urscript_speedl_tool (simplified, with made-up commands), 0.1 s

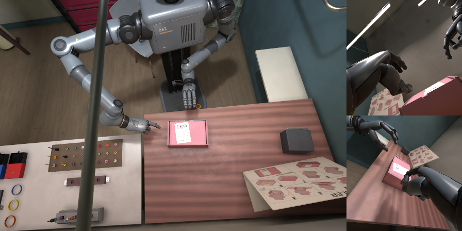R -228 935 275, 20 98 -3, 96 -20 -20, 0, tips 35 78 95, 29 110 120, 6 40 65, -13 38 59. L -12 914 383, 4 31 -95, -2 95 31, 47, tips 17 -15 123, 26 -78 125, 6 -78 125, -15 -79 121. Base. Camera 1858, -9 94 34, 100 10 0

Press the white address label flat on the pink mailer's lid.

right: speedl(in_tool([0.000, 0.000, 0.000, 0.00, 0.00, 0.00]), a=5)
right: rq_move(255)
right: set_thumb([0.000, 0.000, 0.000])
right: set_index([0.000, 0.000, 0.000])
right: set_middle([0.000, 0.000, 0.000])
right: set_ring([0.000, 0.000, 0.000])
left: speedl(in_tool([0.000, 0.000, 0.000, 0.00, 0.00, 0.00]), a=5)
left: rq_move(131)
left: set_thumb([0.000, 0.000, 0.000])
left: set_index([0.000, 0.000, 0.000])
left: set_middle([0.000, 0.000, 0.000])
left: set_ring([0.000, 0.000, 0.000])
set_base([0.000, 0.000, 0.00])
